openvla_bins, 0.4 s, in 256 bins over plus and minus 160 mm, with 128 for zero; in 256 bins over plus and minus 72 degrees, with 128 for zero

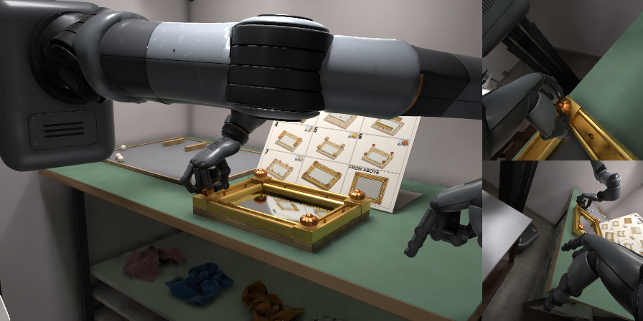R 291 137 644, -2 97 24, -62 -21 75, 71, tips 17 -13 122, 29 105 124, 6 43 75, -13 40 67. L -77 76 1083, -2 97 25, 85 -12 52, 16, tips 17 -25 107, 26 -69 108, 6 -45 63, -14 -43 56. Base. Camera 393, 1 -97 -25

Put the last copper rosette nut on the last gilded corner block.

128 128 128 128 128 128 186 128 128 128 128 128 128 128 128 128 128 128 128 128 130 128 128 128 128 2 128 128 128 128 128 128 128 128 128 128 128 128 128 128 128
